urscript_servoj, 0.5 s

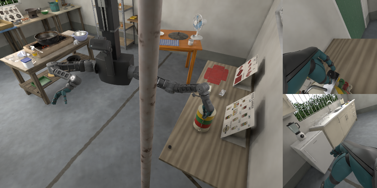R joints 98 69 -90 140 -141 103 -11, 504 -287 297, 81 17 -55, 13 -98 -12, 96, tips 15 -12 123, 21 106 124, 4 106 125, -13 107 122. L joints -12 64 65 75 47 -89 -7, 296 850 238, 0 0 -100, -75 -66 0, 4, tips 3 -32 125, 27 -59 126, 7 -44 70, -10 -41 63. Torso joints 254. Base. Camera 1248 593 1219, -72 -19 -66, -25 97 -1
servoj([1.7018, 1.2046, -1.5662, 2.4506, -2.4658, 1.7960, -0.1933]) # right
rq_move(0) # right
set_thumb([0.015, -0.012, 0.123]) # right
set_index([0.021, 0.106, 0.124]) # right
set_middle([0.004, 0.106, 0.125]) # right
set_ring([-0.013, 0.107, 0.122]) # right
servoj([-0.2029, 1.1095, 1.1414, 1.3165, 0.8191, -1.5471, -0.1154]) # left
rq_move(244) # left
set_thumb([0.003, -0.032, 0.125]) # left
set_index([0.027, -0.059, 0.126]) # left
set_middle([0.007, -0.044, 0.070]) # left
set_ring([-0.010, -0.041, 0.063]) # left
set_torso([0.254])
set_base([0.000, 0.000, 0.0000])

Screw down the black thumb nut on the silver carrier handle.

servoj([-0.2027, 1.1090, 1.1407, 1.3145, 0.8195, -1.5444, -0.1174]) # left
rq_move(217) # left
set_thumb([0.007, -0.025, 0.124]) # left
set_index([0.024, -0.067, 0.126]) # left
set_middle([0.007, -0.045, 0.069]) # left
set_base([0.000, 0.000, -0.0001])
